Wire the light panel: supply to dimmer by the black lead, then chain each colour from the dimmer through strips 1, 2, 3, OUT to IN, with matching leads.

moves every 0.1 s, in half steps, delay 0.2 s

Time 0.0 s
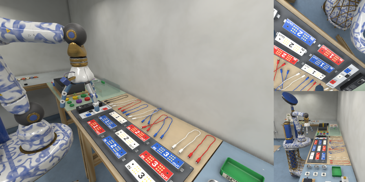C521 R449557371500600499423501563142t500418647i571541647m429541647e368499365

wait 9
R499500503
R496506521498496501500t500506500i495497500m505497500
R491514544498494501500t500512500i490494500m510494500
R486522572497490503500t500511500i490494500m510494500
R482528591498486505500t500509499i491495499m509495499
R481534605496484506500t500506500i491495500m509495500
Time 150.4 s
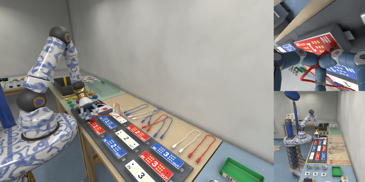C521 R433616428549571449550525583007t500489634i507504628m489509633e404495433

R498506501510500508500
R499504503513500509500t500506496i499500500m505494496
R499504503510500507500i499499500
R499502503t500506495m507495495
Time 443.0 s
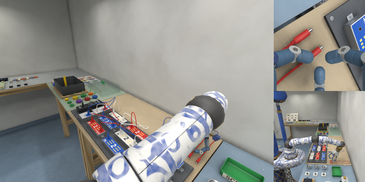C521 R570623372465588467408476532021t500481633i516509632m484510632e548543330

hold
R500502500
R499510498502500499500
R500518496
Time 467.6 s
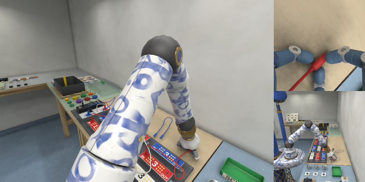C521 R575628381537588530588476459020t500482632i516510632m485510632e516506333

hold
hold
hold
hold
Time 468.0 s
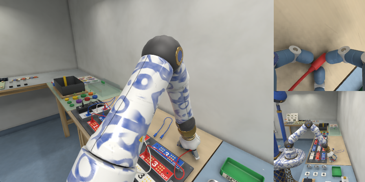C521 R575628381537588529588476459021t500481632i516510632m484509632e517506333

R500506500
R500512500
R500512500m498500501
hold
R502512499t500498502i500499501
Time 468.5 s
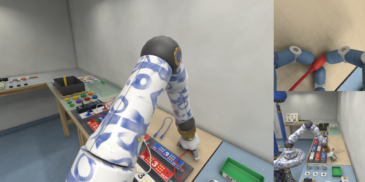C521 R575628381537588530588476459020t500482631i516510632m485510631e516506334

Rm496499502
Rt500501502i501500501m499498502
Rt500503502m502497502
Rt500503501m502497501
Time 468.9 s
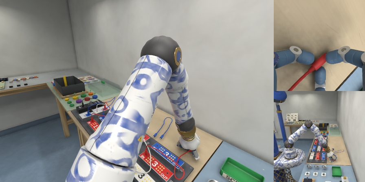C521 R575628381537588530588476459020t500483631i516510632m486510631e516506333

R503514501t500503501m502496501
Rt500498500m499499500
Rt500501499i496497498m502497498
Rm502496498
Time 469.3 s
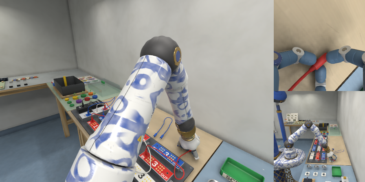C521 R575629381537588529588476459016t500486631i517510632m489509632e516506334

hold
hold
hold
R501502502
hold
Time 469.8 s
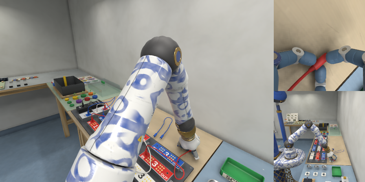C521 R575629381537588529588476459016t500486631i517510631m489509631e516506334

R501502502
Rt500502499i498499500
R500500500m503498498
Ri499500501
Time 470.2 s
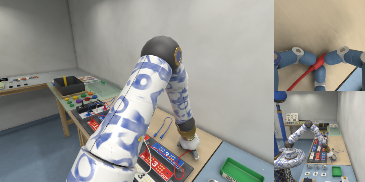C521 R575629381537588529588476459014t500486631i515508630m489508631e516506333

hold
Ri499499500m503497497
Rt500503498i498498500m504496497
R500500500t500504498
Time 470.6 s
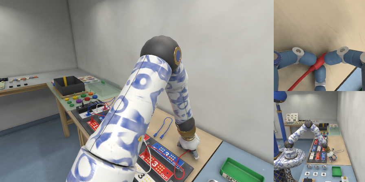C521 R575628381537588529588476459014t500486631i515508630m489508631e516506333

Ri496498499m505495496
Rt500504497i496498498m506495496
Rt500505497i495497498m506495495
Rt500503498i497498499m504497497
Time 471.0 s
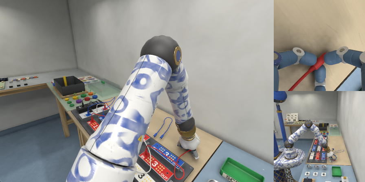C521 R575628381537588529588476459012t500487631i514508630m490508631e516506333

Rt500501500i501500501m500499500
Rt500499500i502501501m499500500
Rt500498500i503502501m498500500
Ri503502501m499500499
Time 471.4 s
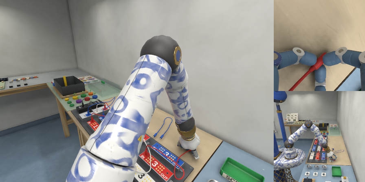C521 R575628381537588529588476459014t500486631i514508630m488509632e516506333

Rt500499500
Rt500499500i500500501m499500500
Ri498499500
hold
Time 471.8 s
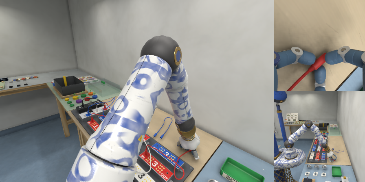C521 R575628381537588529588476459017t500484631i516509631m487509631e516506333

hold
hold
hold
hold
